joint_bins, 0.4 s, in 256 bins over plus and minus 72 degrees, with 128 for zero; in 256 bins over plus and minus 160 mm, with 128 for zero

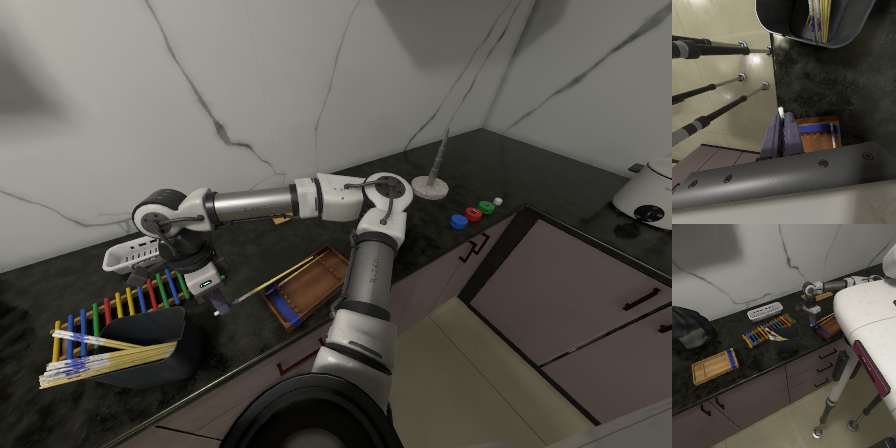R joints 36 99 -81 125 -63 97 -25, 528 158 1032, -23 -9 -97, 87 43 -25, 5. Torso joints 682. Base. Head -14 43. Camera 251 -20 1479, 71 -17 -68, -24 -97 0

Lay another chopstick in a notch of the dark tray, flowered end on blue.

150 122 110 133 113 127 105 0 128 128 128 128 128 128
